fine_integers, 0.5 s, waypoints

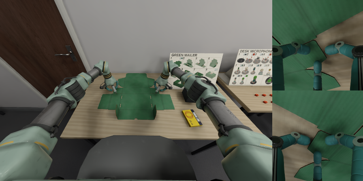R 662 -181 809, -1 16 -99, 0 99 16, 34, tips 0 -25 132, 22 12 133, -22 12 133. L 661 196 810, 0 -16 -99, -1 99 -16, 34, tips 0 25 132, 22 -12 133, -22 -12 132. Base. Head 1 45. Camera 109 1 1375, 70 1 -71, 1 -100 0
66210,-18060,80940,-7,-31246,-2494,3421,0,-2520,13230,2176,1248,13257,-2172,1247,13256,66105,19563,80981,104,-31288,2486,3384,0,2507,13245,2174,-1215,13257,-2156,-1224,13247,0,0,0,112,7904

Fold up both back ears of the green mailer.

66122,-15875,80747,101,-31202,-3839,3669,0,-2631,13262,2276,1348,13257,-2272,1347,13257,66028,17319,80782,-17,-31166,3820,3635,0,2550,13234,2274,-1315,13257,-2256,-1324,13247,-16,-9,-1,100,7902
